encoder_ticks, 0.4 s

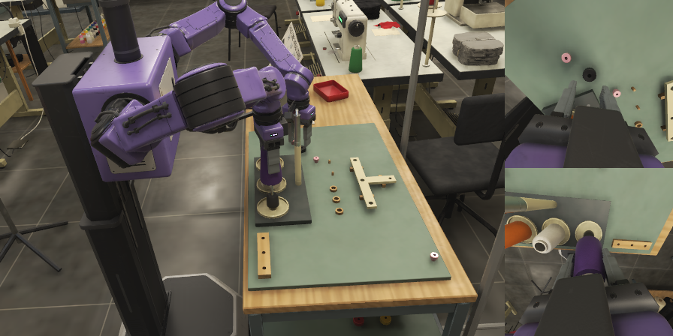R joints 128 36 57 127 89 79 -139, 370 -99 983, 0 0 -100, 23 -97 0, 49. L joints 110 41 51 107 77 73 -88, 478 187 869, 1 2 -100, 80 -60 0, 46. Torso joints 757. Base. Camera 343 -995 1589, -2 82 -57, 100 -3 -8
3507,2461,2699,3492,3058,2947,472,49,3299,2518,2624,3264,2919,2878,1047,46,757,0,0,2048

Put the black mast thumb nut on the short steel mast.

3507,2460,2699,3491,3058,2948,472,39,3273,2528,2622,3230,2928,2862,1067,46,757,0,0,2048
